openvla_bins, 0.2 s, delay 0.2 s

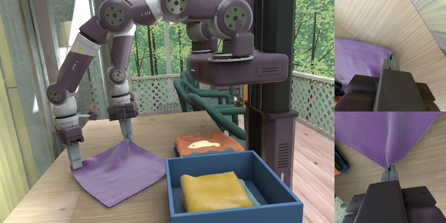R -140 93 925, 16 97 19, -99 15 8, 4. L -282 162 798, 14 97 19, -61 -7 79, 4. Base. Camera 373, -8 -96 -26

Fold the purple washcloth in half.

126 114 134 135 135 135 0 129 112 126 130 114 128 0 128 128 128
